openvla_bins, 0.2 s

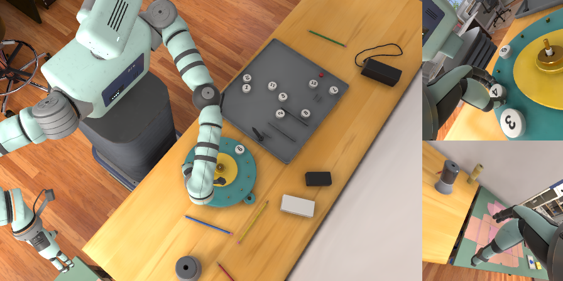R -393 287 892, 0 39 92, 54 78 -33, 81, tips 13 -10 103, 18 89 104, 3 90 105. L -70 129 1201, -1 39 92, 51 79 -33, 26, tips 16 -20 104, 21 -59 105, 5 -58 105. Base. Camera 1198, 1 -39 -92

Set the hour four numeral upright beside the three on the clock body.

128 128 128 128 128 128 255 128 128 128 128 128 128 128 128 128 128 128 128 128 128 128 92 128 136 130 129 123 129 128 123 129 128 128 128
